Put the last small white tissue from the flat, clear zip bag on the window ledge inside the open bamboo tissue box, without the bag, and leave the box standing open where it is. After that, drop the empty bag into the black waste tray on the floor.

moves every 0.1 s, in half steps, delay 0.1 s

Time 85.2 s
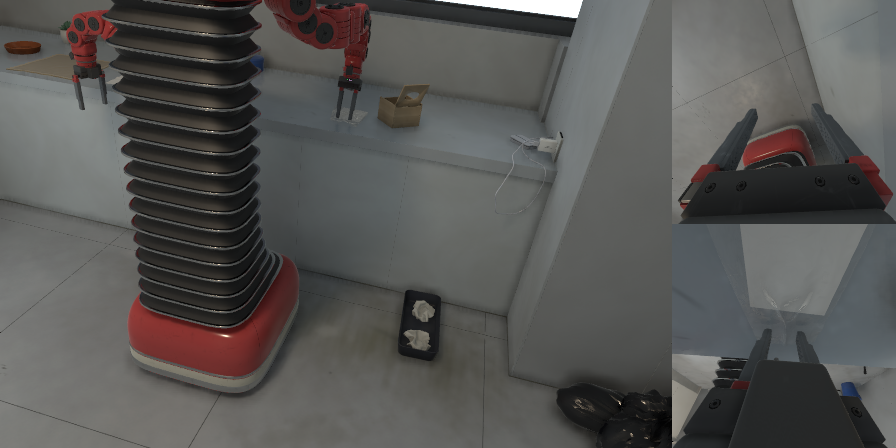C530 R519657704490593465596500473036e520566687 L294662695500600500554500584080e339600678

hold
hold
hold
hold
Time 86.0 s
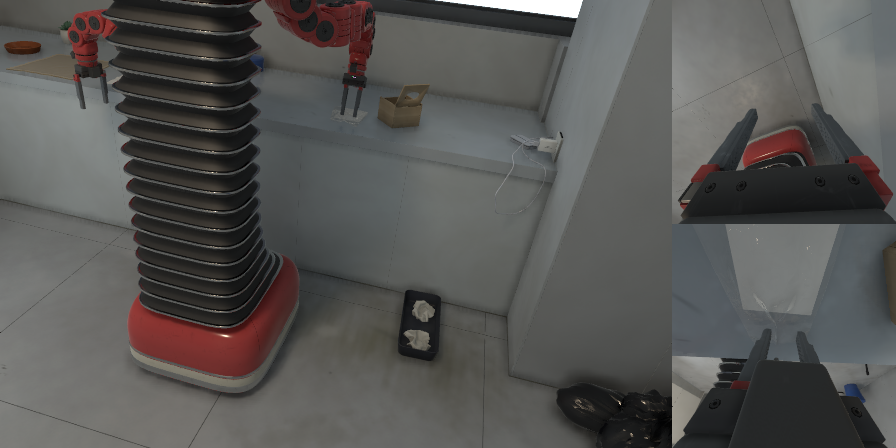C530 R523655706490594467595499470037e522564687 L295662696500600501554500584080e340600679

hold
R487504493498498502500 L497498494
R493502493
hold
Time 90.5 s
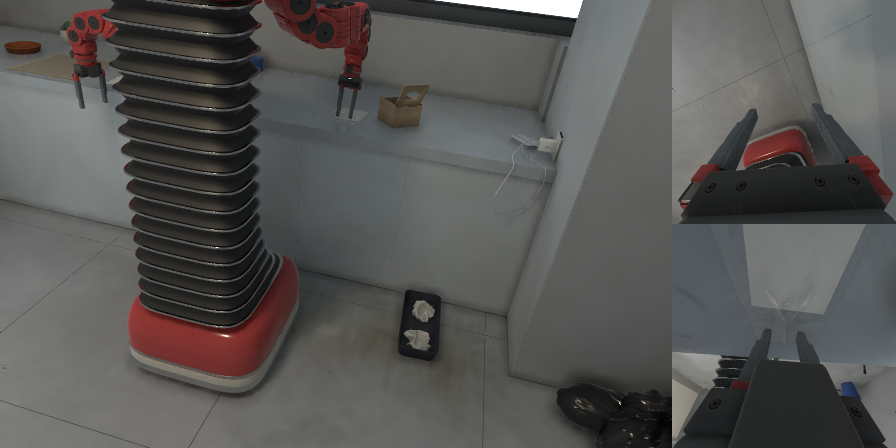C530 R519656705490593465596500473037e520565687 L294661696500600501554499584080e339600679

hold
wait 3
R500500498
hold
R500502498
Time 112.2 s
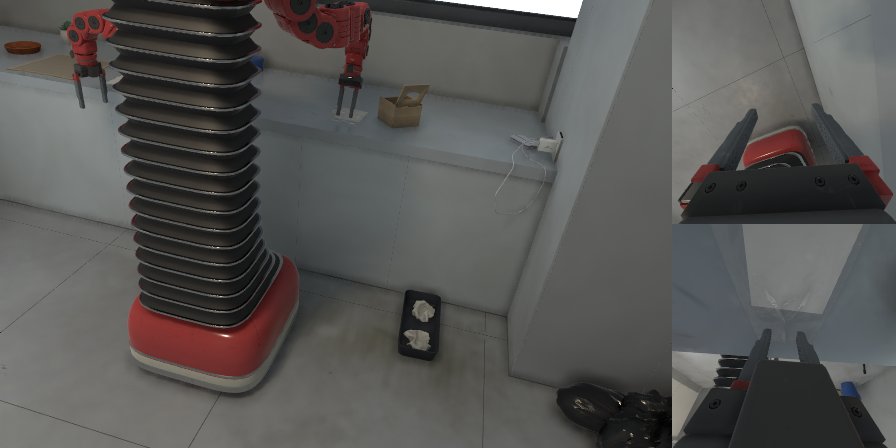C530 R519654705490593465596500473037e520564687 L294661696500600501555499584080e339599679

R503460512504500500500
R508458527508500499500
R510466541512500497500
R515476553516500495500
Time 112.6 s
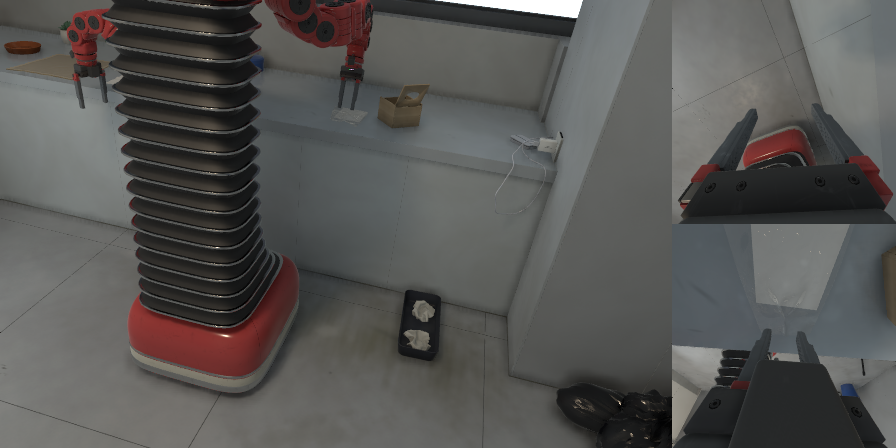C530 R521647710491595469596500473037e520559687 L294661696500600501554499584080e339600679

R518482561518500494500
R520484564520500494500
R520488562520500494500
R514492541514500497500
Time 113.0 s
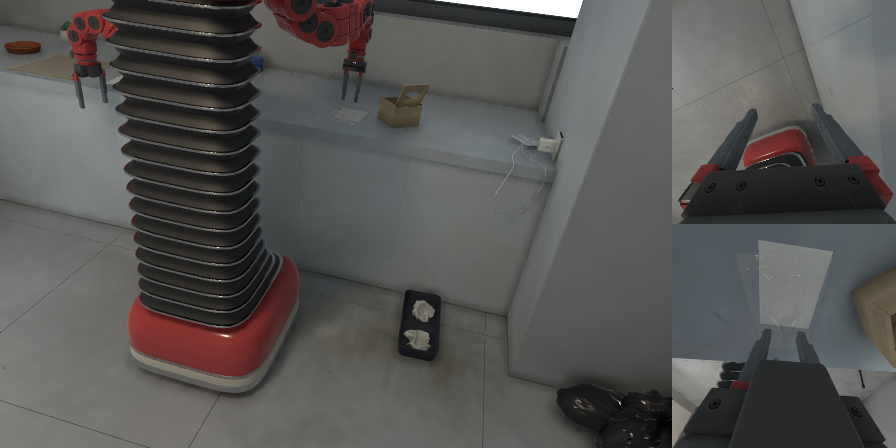C530 R524644722494598480596500473037e520559690 L294661696500600501554499584080e339600679

hold
hold
hold
hold
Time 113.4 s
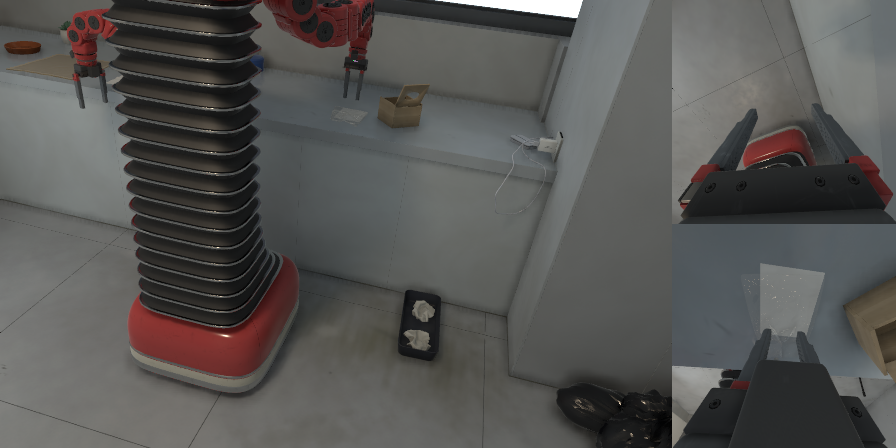C530 R525644724495598483596500473037e520559690 L294661696500600501554499584080e339600679

R500498498
R497502484496500500493
R490506461490500503500
R484512439484500505500
R484514429480498506500
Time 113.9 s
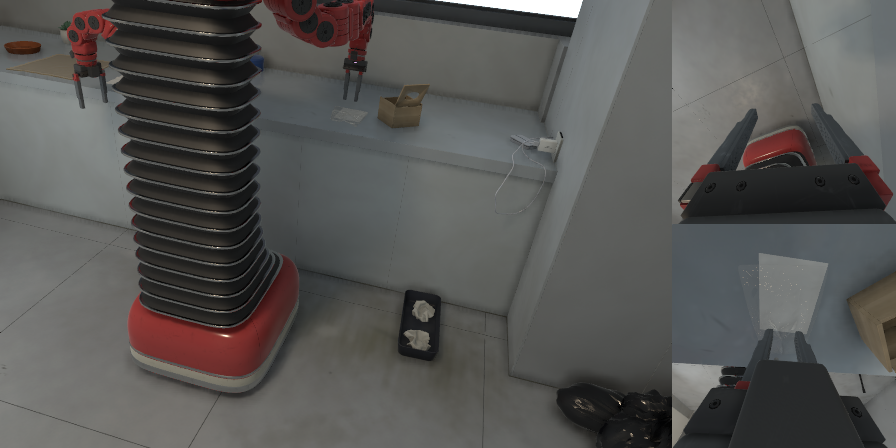C530 R523645718494597478596500473030e520559689 L294661696500600501554499584080e339600679

R484512431480498506500
R484512435482498506500
R487512443484500505500
R488512455486500503500e501518492
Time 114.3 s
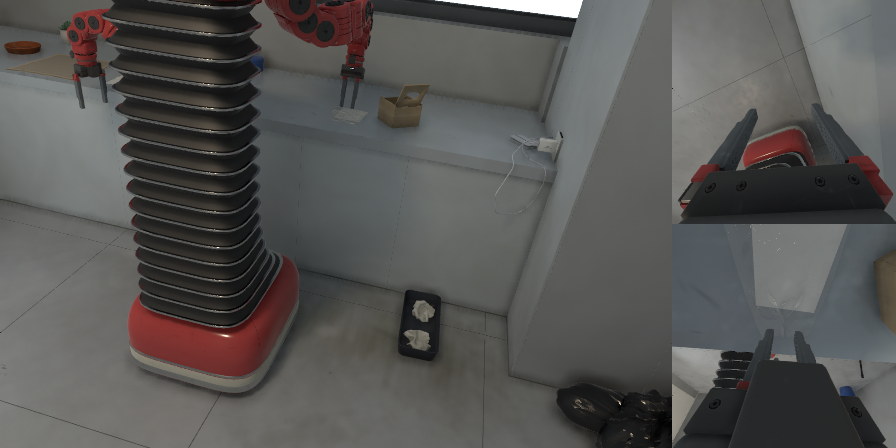C530 R520649706490594466596500474030e520560687 L294661696500600501554499584080e339600679

R491512469e498516498
R496516482496500500500
R499516490
R500516496
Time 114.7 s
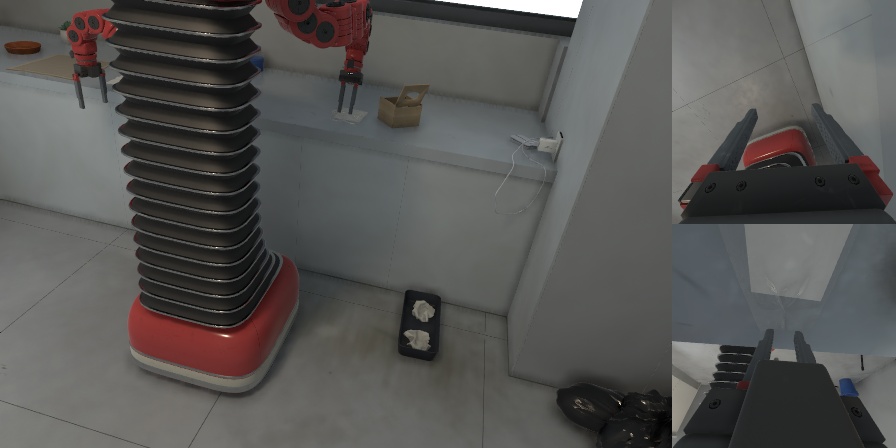C530 R519652702490592463596500474030e520562686 L294661696500600501554499584080e339599679

R500516498
R500516498
R500514496
R497510494498500502500
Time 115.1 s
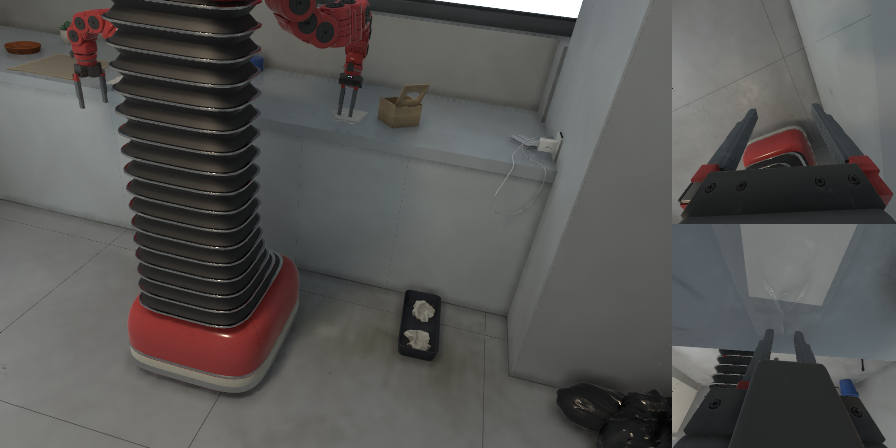C530 R520654703490592463596500473030e520564687 L294661696500600501555499584080e339599679

hold
hold
R498502496
hold
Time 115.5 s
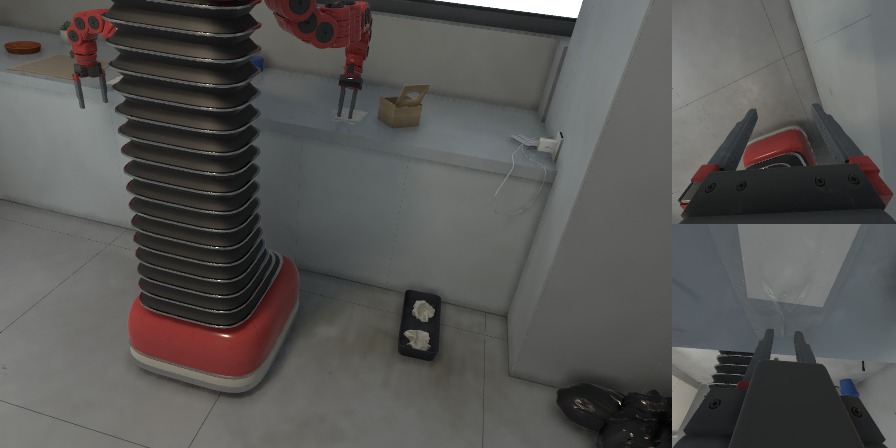C530 R519655702489592462596500473030e520565687 L294661696500600501555499584080e339599679

hold
hold
R502496502 L502496500
hold
R504498502
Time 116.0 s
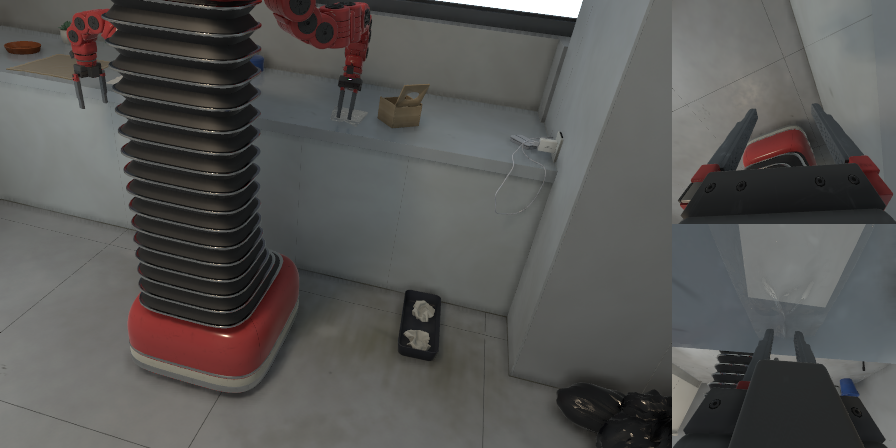C530 R519656702489592462596501474030e520566687 L294661696500600501554499584080e339599679

hold
L500496500
R502500500
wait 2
R500502498
hold
R500502498
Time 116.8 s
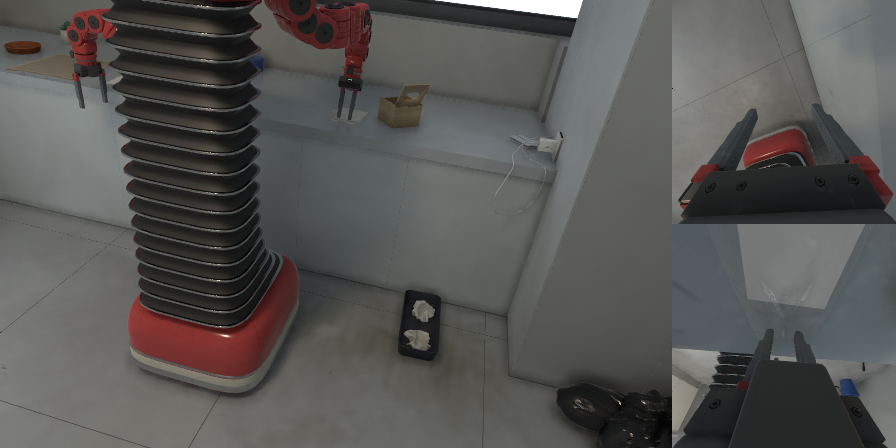C530 R519656702489592462596500473030e520566687 L294661696500600501554499584080e339599679

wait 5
R502500498
hold
hold
hold
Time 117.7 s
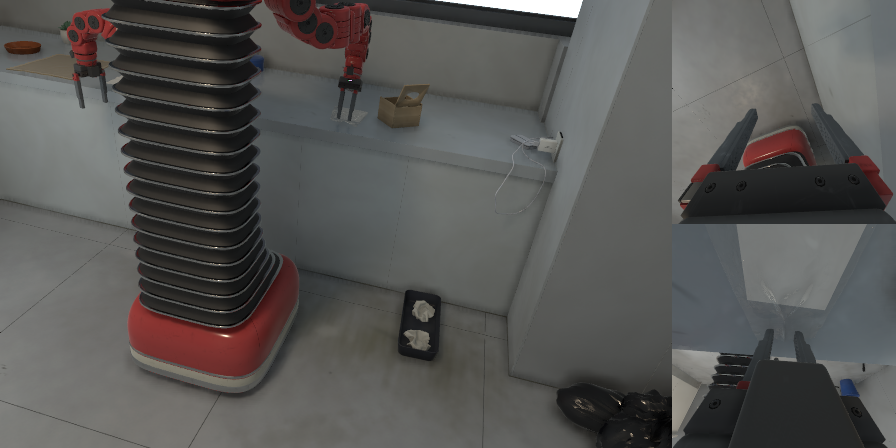C530 R519657702489592462596500474030e520566687 L294661696500600501554499584080e339599679

R500500498
hold
hold
hold
R500500498
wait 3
R502500500
hold
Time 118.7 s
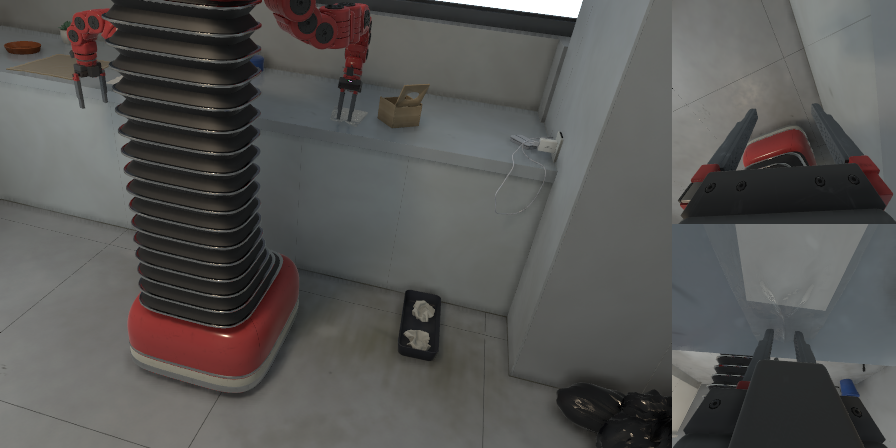C530 R519657702489592462596501473030e520567687 L294661696500600501554499584080e339599679

hold
R500500498
hold
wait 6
R500500498
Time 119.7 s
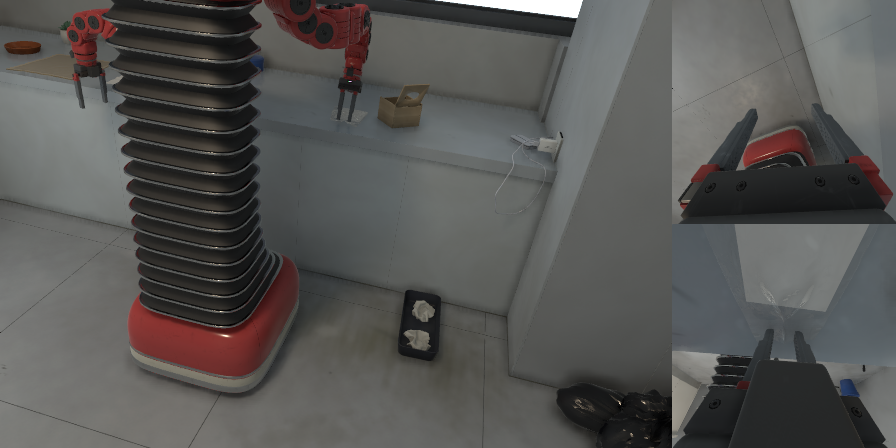C530 R519658702489592462596500473030e520567687 L294661696500600501554499584080e339599679

hold
hold
R500500498
hold
R500502498
hold
hold
hold
R500502498
hold
hold
hold
hold
R500504496
R500506496
hold
hold
hold
hold
hold
hold
hold
hold
hold
hold
hold
hold
hold
hold
hold
hold
hold
hold
hold
hold
hold
hold
hold
hold
hold
hold
R500506496
hold
hold
hold
hold
R500508496
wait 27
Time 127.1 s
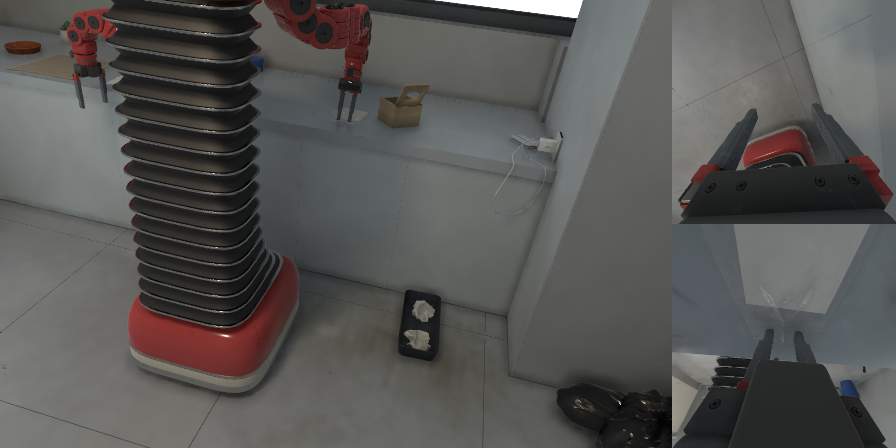C530 R519659702489592463596501473030e520567687 L294661696500600501555499584080e339599679

hold
hold
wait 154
R497504494498498500540
hold
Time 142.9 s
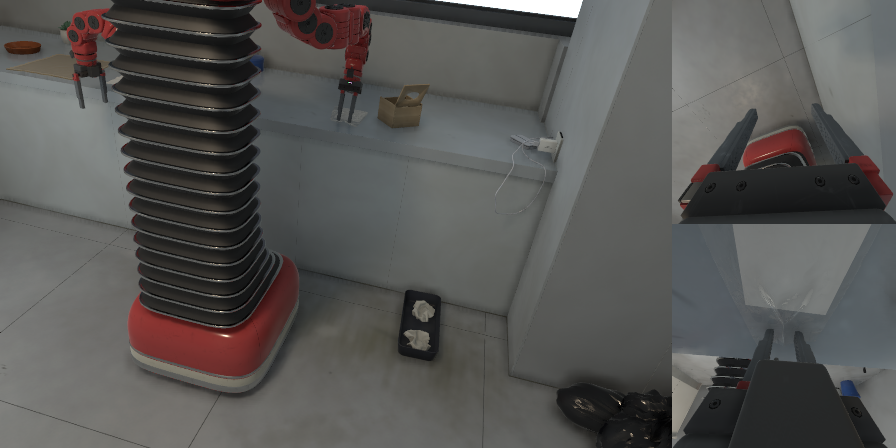C530 R519659702489592463596501473030e520568687 L294661696500600501554499584080e339599679

hold
hold
hold
hold
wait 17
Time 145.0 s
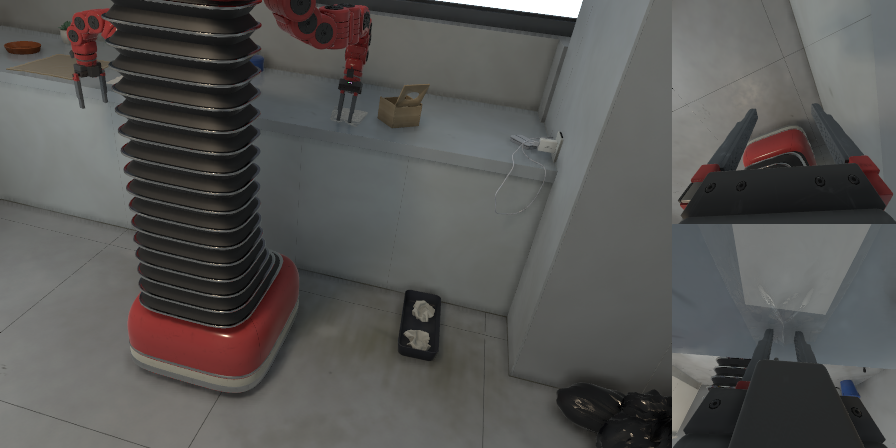C530 R519659702489592462596501473032e520568687 L294661696500600501554499584080e339599679

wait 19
R498504498
hold
hold
hold
hold
hold
hold
hold
hold
hold
hold
hold
hold
hold
hold
hold
hold
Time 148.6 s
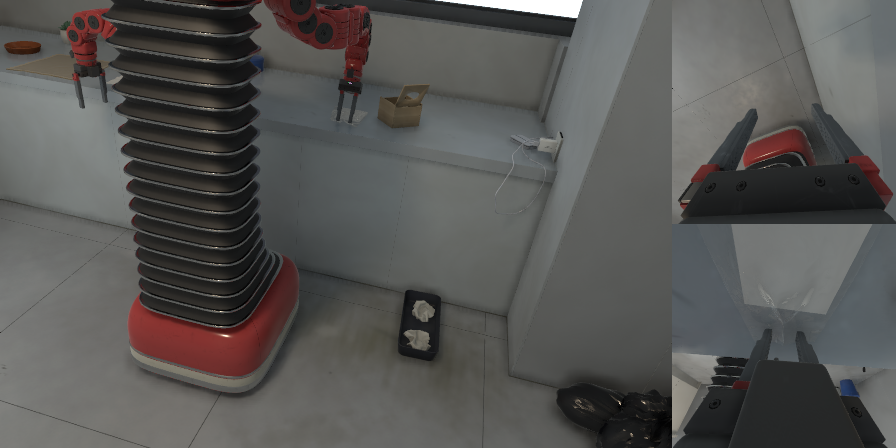C530 R519659702489592462596501474036e520568687 L294661696500600501554499584080e339599679

hold
hold
hold
hold
hold
hold
hold
hold
hold
hold
hold
hold
hold
hold
hold
hold
hold
hold
hold
hold
hold
hold
hold
hold
hold
hold
hold
hold
hold
hold
hold
hold
hold
hold
hold
hold
hold
R498502498500500500500
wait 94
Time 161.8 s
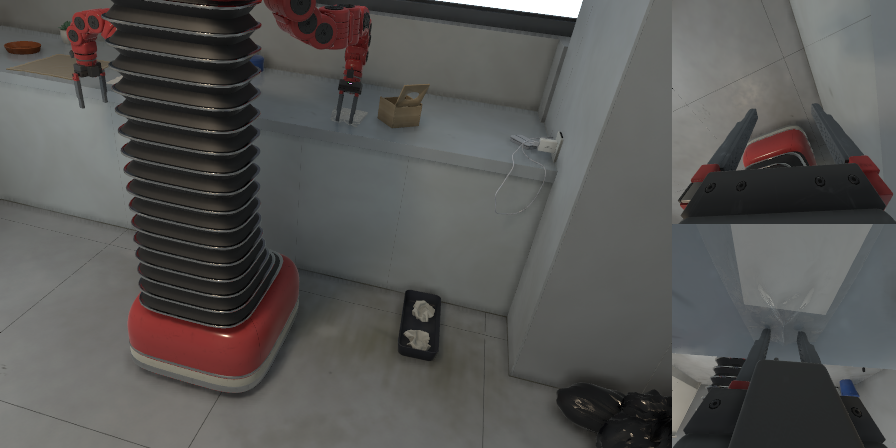C530 R519659702489592462596500474040e520568687 L294661696500600501554499584080e339599679

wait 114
R498502498
hold
hold
hold
hold
hold
hold
hold
hold
hold
hold
hold
hold
hold
hold
hold
hold
hold
hold
hold
hold
hold
hold
hold
hold
hold
hold
hold
hold
hold
hold
hold
hold
hold
hold
hold
hold
hold
hold
hold
hold
hold
hold
hold
hold
hold
hold
hold
hold
hold
hold
hold
hold
hold
hold
hold
hold
hold
hold
hold
hold
hold
hold
hold
hold
hold
hold
hold
hold
hold
hold
hold
hold
hold
hold
hold
hold
hold
hold
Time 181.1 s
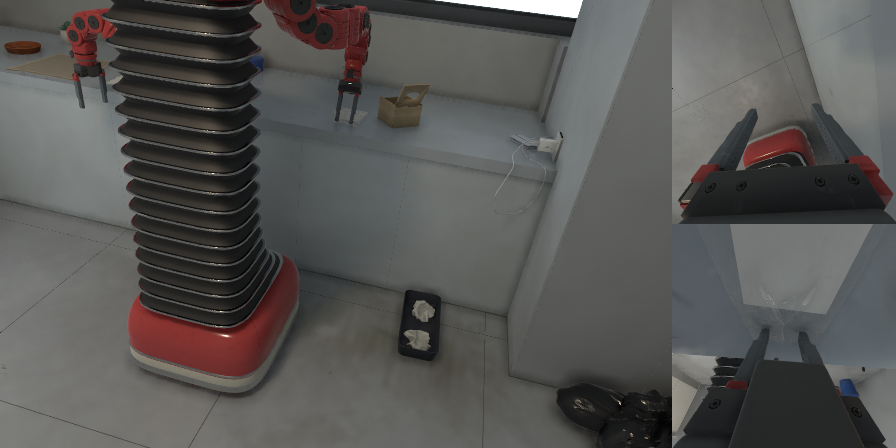C530 R519659702490592462596500474044e520568687 L294661696500600501554499584080e339599679

hold
hold
hold
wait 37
R512500499500502500487 L504498504
